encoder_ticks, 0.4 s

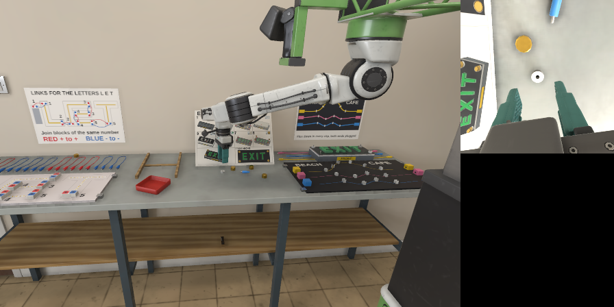R joints -80 74 98 66 -78 -77 85, 747 374 75, 0 -1 -100, -96 -27 0, 46. Torso joints 549. Base. Camera -379 474 537, 93 -11 -36, -11 -99 2
1140,2889,3161,2803,1156,1173,3016,46,549,0,0,2048

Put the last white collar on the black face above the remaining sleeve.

1161,2840,3181,2737,1178,1226,3046,40,550,0,0,2048
